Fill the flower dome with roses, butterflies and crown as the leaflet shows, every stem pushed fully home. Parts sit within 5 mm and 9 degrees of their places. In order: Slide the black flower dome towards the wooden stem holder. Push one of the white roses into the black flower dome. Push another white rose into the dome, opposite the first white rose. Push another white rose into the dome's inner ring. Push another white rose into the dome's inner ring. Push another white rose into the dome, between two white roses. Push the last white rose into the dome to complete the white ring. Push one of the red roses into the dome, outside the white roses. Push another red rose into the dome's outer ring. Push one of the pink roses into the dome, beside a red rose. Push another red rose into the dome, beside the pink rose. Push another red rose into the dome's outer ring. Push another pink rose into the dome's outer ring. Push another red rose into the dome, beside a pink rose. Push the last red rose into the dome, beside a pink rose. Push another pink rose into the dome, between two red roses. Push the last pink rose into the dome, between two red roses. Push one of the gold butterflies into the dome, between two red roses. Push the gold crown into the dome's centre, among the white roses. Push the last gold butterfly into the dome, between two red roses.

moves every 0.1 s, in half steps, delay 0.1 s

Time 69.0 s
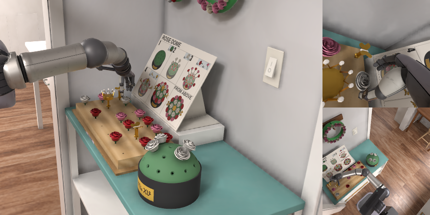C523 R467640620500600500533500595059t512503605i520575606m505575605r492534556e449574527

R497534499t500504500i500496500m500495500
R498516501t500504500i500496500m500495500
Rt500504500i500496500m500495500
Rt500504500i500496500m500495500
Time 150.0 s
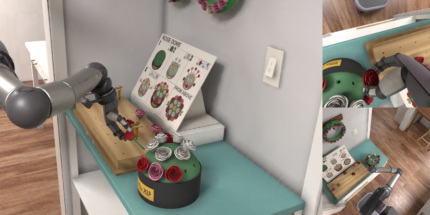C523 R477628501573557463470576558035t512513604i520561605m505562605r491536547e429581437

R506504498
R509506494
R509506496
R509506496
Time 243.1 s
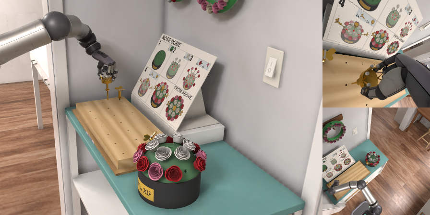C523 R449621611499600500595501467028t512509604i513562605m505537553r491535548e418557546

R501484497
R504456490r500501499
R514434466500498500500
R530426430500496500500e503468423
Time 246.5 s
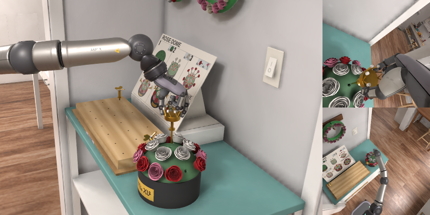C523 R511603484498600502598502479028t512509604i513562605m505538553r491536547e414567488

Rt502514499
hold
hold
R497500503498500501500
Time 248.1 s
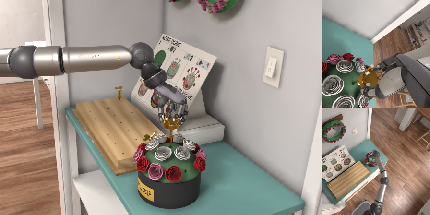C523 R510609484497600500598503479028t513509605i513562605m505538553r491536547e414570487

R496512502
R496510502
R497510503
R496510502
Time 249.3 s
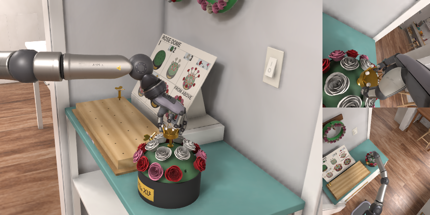C523 R510616485497600500598503479028t513509604i513562605m505538553r491536547e413572486

R496510502
R498512501501500502500
R498498501500500500500
hold
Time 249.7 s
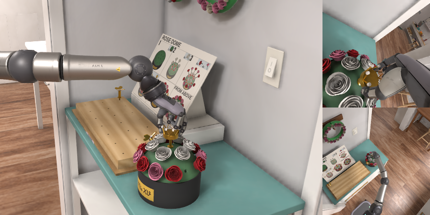C523 R510617485497600501598503479028t513510604i513562605m505538553r491536547e413572486

hold
hold
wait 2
R498500501501500502500t500509500i500490499
Rt500503500i500497500
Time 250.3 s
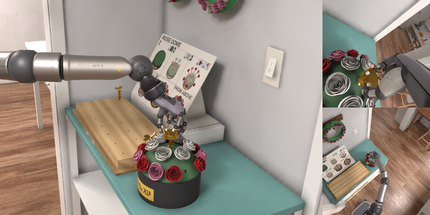C523 R510617485497600501598503479028t513509604i513562605m505538553r491536547e413572485

Rt500499500i500501500
R496502502t500498500i501502500
Rt500497500i500503500
R498496501t500496500i500505500
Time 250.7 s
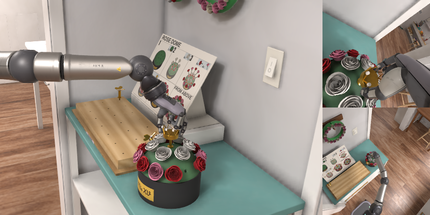C523 R510617485496600501598504479031t513508604i513564605m505538553r491536547e414572486

R498470501t500494500i500510500m500500502r500499504
R498436505t500497500m500499507r500498505
R491400521500496500500m500500507r500498506
R486388534500492500500m500500505r500499505
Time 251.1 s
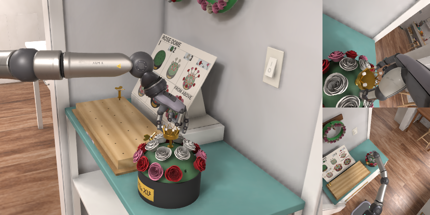C523 R510613485496600501598504479040t513503604i513573605m505537555r491535550e414571486

R486416529500492500500m500500504
R492458516r500500502
hold
hold
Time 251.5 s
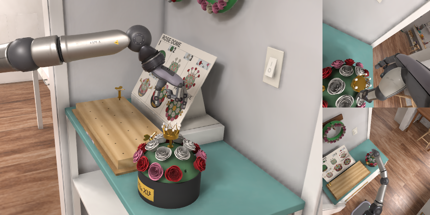C523 R508598489496600501599504483041t513503604i513575605m505537562r492534555e413565488

R498498501
Ri500501500
Rt500499500i500503500m500500503
Rt500495500i503507500m499504519
Rt500490500i505511500m499524537
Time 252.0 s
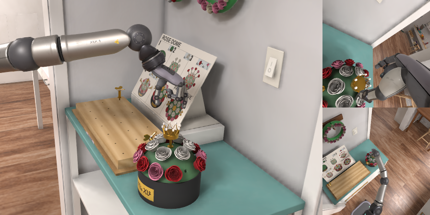C523 R509598489496600501599504483041t513503604i513576605m505537563r492534555e413565488

Rt500489499i505510499m500544537
Rt500492499i502507499m501543522
Ri502503499m501531506
Rm501515500
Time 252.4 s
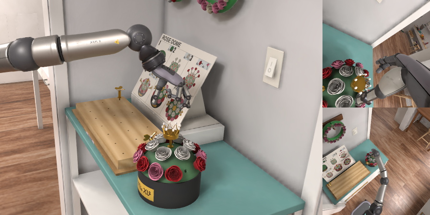C523 R509598489496600501599504483073t513492604i518588605m505567604r492534555e413565488

hold
R496498506t500503501i501496500m500496499
R488500529500494500500t500512501i501488500m500488500
R478504557502488499500t500515501m500488500
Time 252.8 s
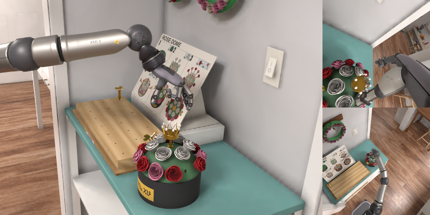C523 R509598489496600501599504483081t513490603i519587605m506589605r492534555e413565488

R466508592502484499500t500512500m500488500e482508471
R457512617502482499500t500510499i500492499m500489500
R451514634502482499500t500503500i500497500m500497500
R449514641502482499500t500508500i500494500m500496500r500500499
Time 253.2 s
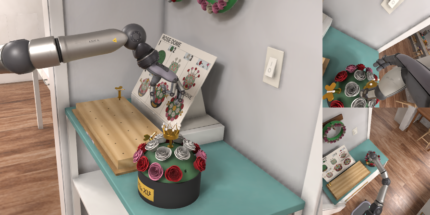C523 R505599500496600501599504491057t513505605i520575605m505574605r492534555e410566484

R448514644502484499500t500502500i500499500m500499500r500500501
R448514644502484499500t500506500i500497500m500497500r500500499
R448516644502486499500t500501500r500500501e516490528
R447518642502486499500t500504500i500497500m500498500r500500499
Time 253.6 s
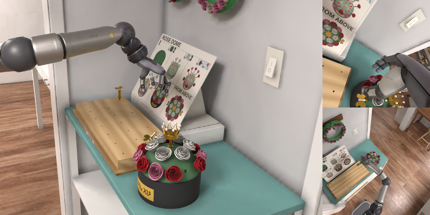C523 R495602529497600502600503502045t513511604i520569605m505569605r492534555e411564485

R447518642503486501500t500499500i500499500m500499500r500500501
R448516644503484501500
R448518644502486499500e526484565
R448518644502486499500
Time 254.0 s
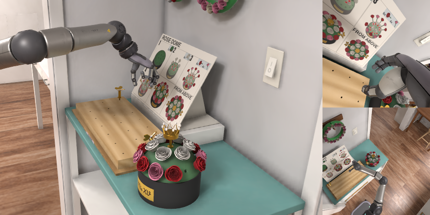C523 R486606555497600502599503511042t513513604i520567605m505567605r492534555e415560493

R447518642502486499500
R447518642502484499500
R447520642502486499500e519494594
R447522642502486499500e516502599
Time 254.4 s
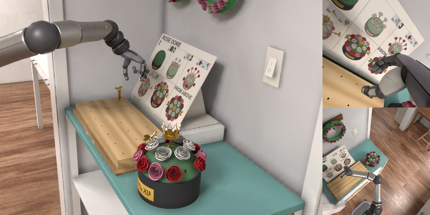C523 R477609581497600503598502520042t513512604i520567605m505567605r491534556e419557508

R449524641504486498500e512508603
R449526641504484498500e505510608
R449530641504484498500e499516610
R449534639502482499500e492524613
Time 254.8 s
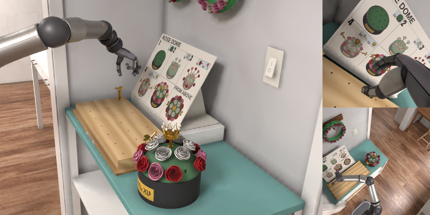C523 R469614606497600504596501529042t513512604i520567605m505567605r491534556e422558527

R450546632501482497500e488536608
R455556618501482497500
R467566583503486497500
R482568546502490499500
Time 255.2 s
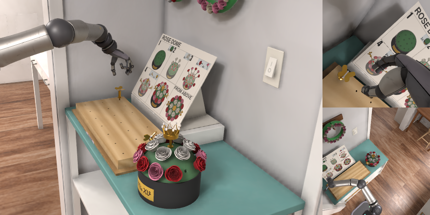C523 R460622630497600504592501539042t513512604i520567605m505567605r491534556e420564547

R492548518502494499500
hold
R497504499
R497500499
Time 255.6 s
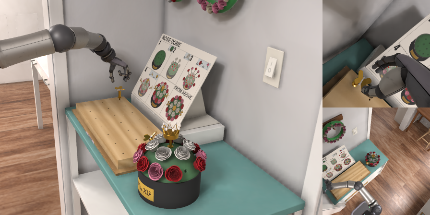C523 R458631637498600505590500544042t513512604i520567605m505567605r491534556e419569553

hold
hold
R500504500500498500500
R500514500
R500534500500498500500
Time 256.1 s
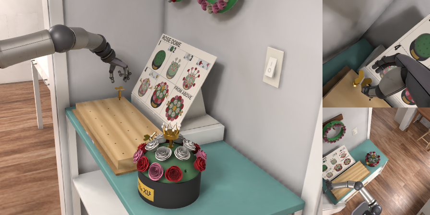C523 R458632637498600505590500544042t513512604i520567605m505567605r491534556e419569553

R500550500
R498556501e503534507
R498554501
R498534501
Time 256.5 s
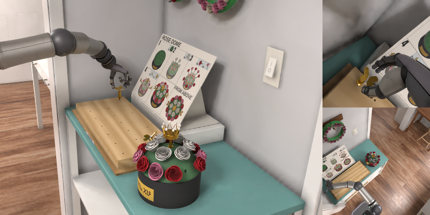C523 R459640637497600505589500545042t513512604i520567605m505567605r491534556e419573554

R497516499
R497502499
hold
hold
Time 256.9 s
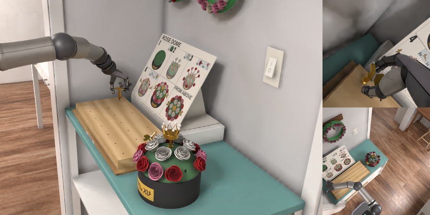C523 R459644637498600505589500545042t513512604i520567605m505567605r491534556e419576554

hold
hold
R499498498
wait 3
R496500502t500504500i500496500m500496500
R494502502t500505500i500495500m500495500
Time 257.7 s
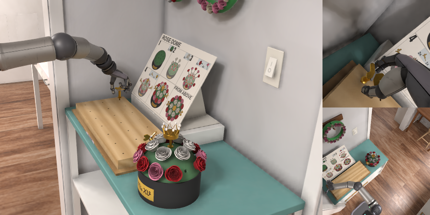C523 R459644636498600505589500545042t513512604i520567605m505567605r491534556e420576554

Ri500495500m500495500
R496502502t500504500i500495500m500495500
Rt500504500i500495500m500495500
Rt500504500i500495500m500495500
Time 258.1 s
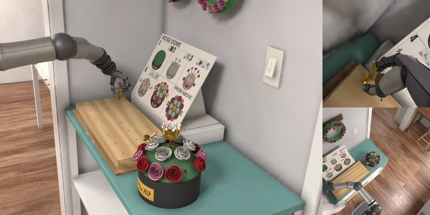C523 R459645637498600505589500545032t513517604i520561605m505561605r491534556e419576555

Rt500504500i500495500m500495500
Rt500504500i500495500m500495500
Rt500504500i500495500m500495500
Rt500505500i500495500m500495500
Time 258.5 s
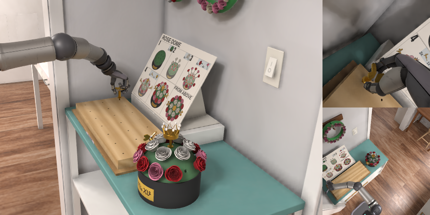C523 R459645637498600505589500545022t513521605i520556605m505556605r491534556e419576555

Ri500495500m500495500
Rt500505500i500495500m500495500
Rt500499500i500500499m500495500
R498496501m500495500
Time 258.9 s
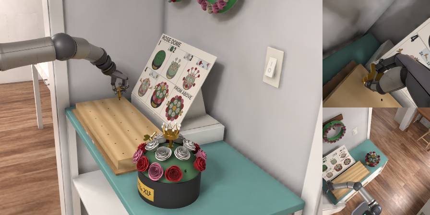C523 R459645637498600505589500545012t512525605i520550606m505549605r491534556e419576555

R498486501i499501500
R498472501t500508498i499496500m500499499r500500499
R497450499t501514497i499494499m500498498r500500497
R497432499t500509498i500496499m500499498
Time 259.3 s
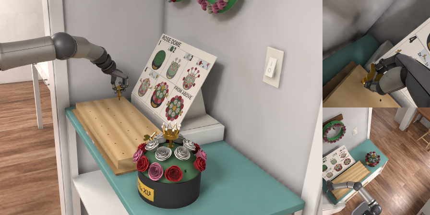C523 R459643637498600505589500545012t513524605i520551606m505546606r491534556e419575555

R497418499t501508498i500496499m500497498
R497420499t501508498i499495499m499496498r500500498e499468487
R498444501i499495498r500500498
Rt501509498r500500498
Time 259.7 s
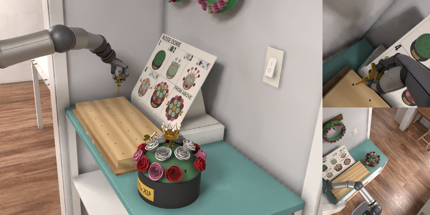C523 R459630637498600505589500545008t512527604i520550606m505546605r492534553e419568553

R498492501r500500498
Rr500500498
Rr500501498
R497494499500498500500t501509497i499495499r500501498
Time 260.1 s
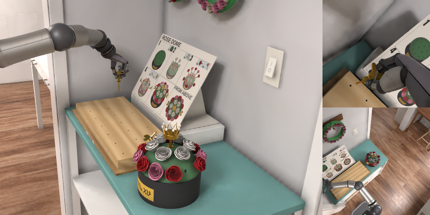C523 R459627637497600505589500545007t512527604i520549605m505546605r492534550e419568552

R498470496502496499500t501510497m500496498
R499444487504492500500r500501499
R501420459512482502500r500501499
R499412427519472505500i499494498
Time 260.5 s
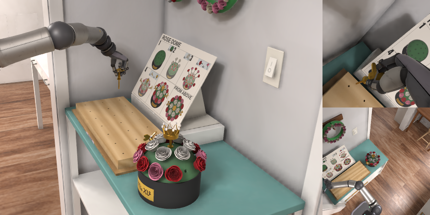C523 R459623636498600506588499547007t512528604i520549605m505545604r491535548e419565550

R502418393526464505500t501511497r500501499e525486337
R502430372528462504500e516508321
R502442361529460501500e500526319
R501450357529460501500e484542327
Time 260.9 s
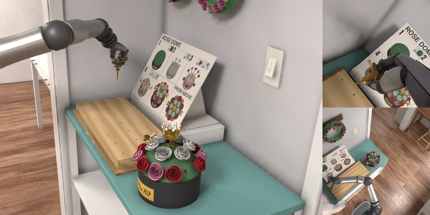C523 R459608620493598518578494563007t512528604i520548605m505545604r491536547e423562525

R501456357530460501500e470554340
R502458357532460498500e459562357
R503464363533458495500e454564381
R502468378535460495500
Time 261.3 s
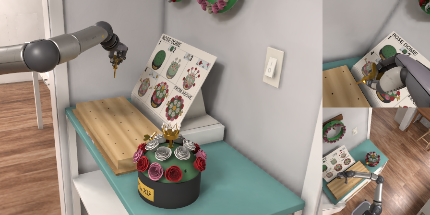C523 R459600595487593534560480577007t512528604i520548605m505545604r491537547e418570495

R502480419526470496500
R501488461
R499498492
hold
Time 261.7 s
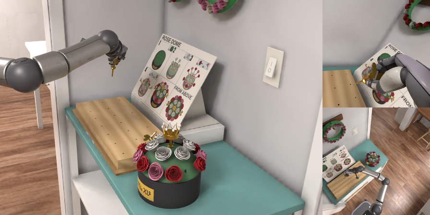C523 R460595578482587546544465583006t512528604i520548605m505545604r491537547e412578483

hold
hold
hold
hold
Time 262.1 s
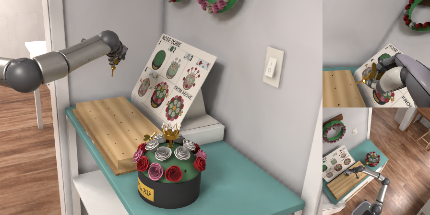C523 R460595578482587546544465583006t512528604i520548605m505545604r491537547e412578483

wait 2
Ri498493498m500497499 B500498501
B500493502
R498500501 B500485504
B500477506
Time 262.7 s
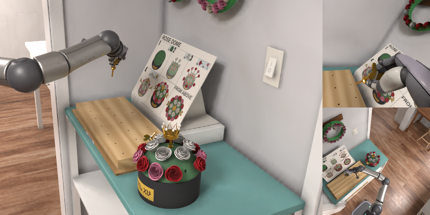C523 R460595578481587546543465583007t512528604i519548605m505545604r491537547e413578482

B500469509
B501461511
B501455513
B501449514
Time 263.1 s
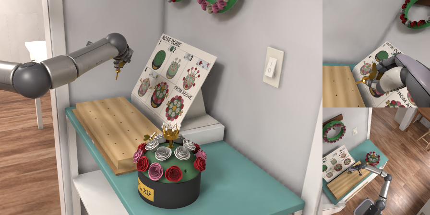C523 R466596568480587545541465584007t512528604i519548605m505545604r491537547e420578473

B501444516
B501439517
B501436518
B501433519
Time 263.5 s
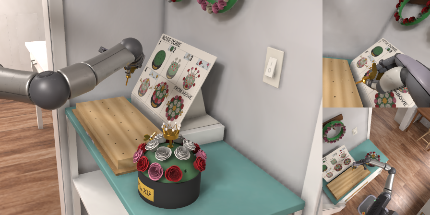C523 R476596555478587545537465586007t512528604i519548605m505545604r491537547e435578456

B501431520
B501430520
B502430520
B502431520
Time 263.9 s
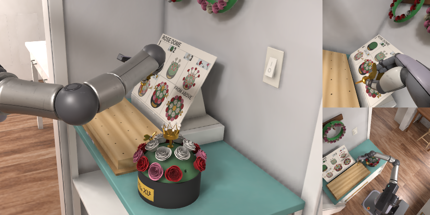C523 R491596535475587543531465588007t512528604i519548605m505545604r491537547e455578436

B501432519
B501435518
B501439517
B501443516
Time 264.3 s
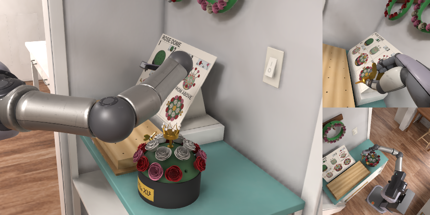C523 R506596519473587542526465590007t512528604i519548605m505545604r491537547e476578418

B501448515
B501454513
B500461511
Rt500511496i499493497 B500468509
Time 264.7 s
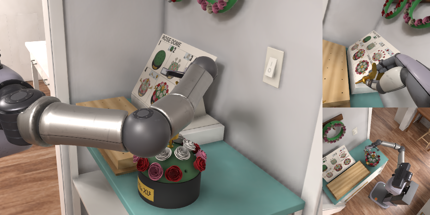C523 R518596507471587540522465591007t512528604i519548605m505545604r491537547e493578404

B500476507
B500483505
B500491503
hold
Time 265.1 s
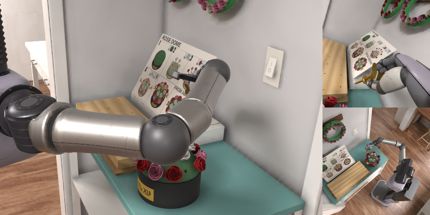C523 R522596502470587540520465591006t511528604i519547604m505545604r491537547e501578398

hold
R503502475511490500500
R515510440522478500500
R527522401532470498500
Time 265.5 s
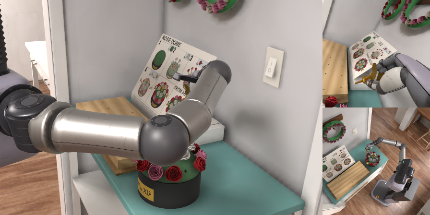C523 R522596502470586540519464591006t511528604i519547604m505545604r491537547e501578397

R530530378536468498500
R532540366538468498500
R531550362539468495500
R531560362541470494500
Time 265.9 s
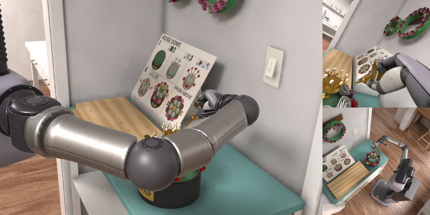C523 R527601482462577551502446584006t511528604i519547604m505545604r491537547e496584387

R528570366540470492500
R517586383542470492500
R504598410542472492500
R488592460534478493500
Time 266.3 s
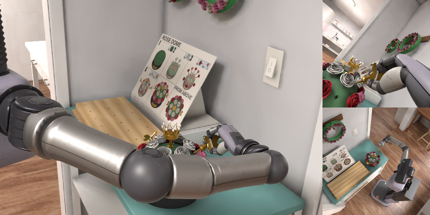C523 R532615456454563563483424563006t511528604i519547604m505545604r491537547e494587384

R476574503522486495500
R476544521
R484520515t502510497m500497499
hold
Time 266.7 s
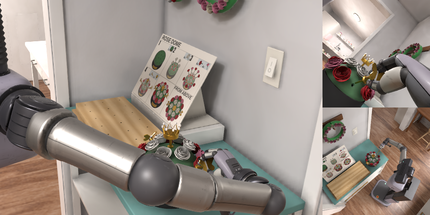C523 R529627455450555567476417551006t511528604i519547604m505545604r491537547e497593389

hold
hold
hold
R495502504499502498500
R493506505500504496500
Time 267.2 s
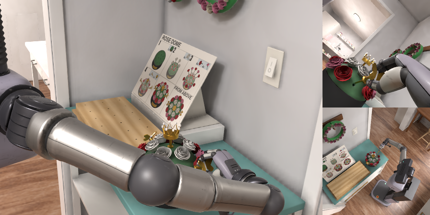C523 R529627455450555567476417551006t512528604i519547604m505545605r491537547e497593390

R492508507500506496500
R493506509
R493506509
R493506509
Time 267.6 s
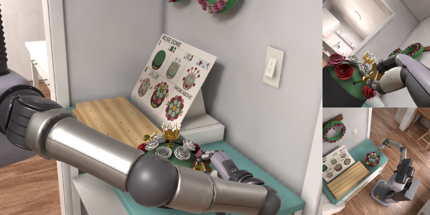C523 R528628456453556568476418551006t512528604i519547604m505545605r491537547e496593388

R491506510
R491506510
R491508510
R492508512
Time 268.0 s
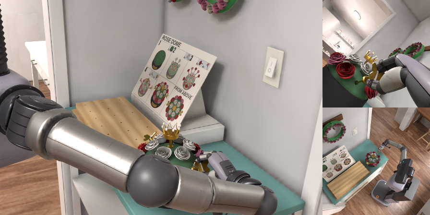C523 R527630458453556568476418551006t512528604i519548604m505545605r491537547e496593388

R492508512
R491506510
R491506510
R491506510
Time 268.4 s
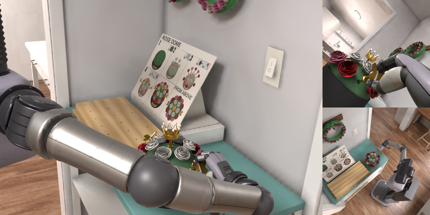C523 R526632460453556568476418551006t512528604i519548604m505545605r491537547e497594389

R491506510
R493506509
R493506509
R493506509
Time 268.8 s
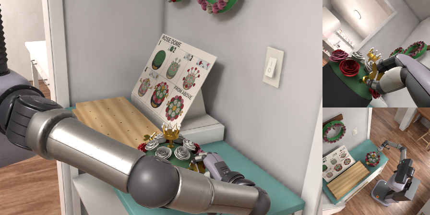C523 R525633461453556568476418551006t512528604i519548604m505545605r491537547e497594389

R491506510
R491506510
R491508510
R491508510
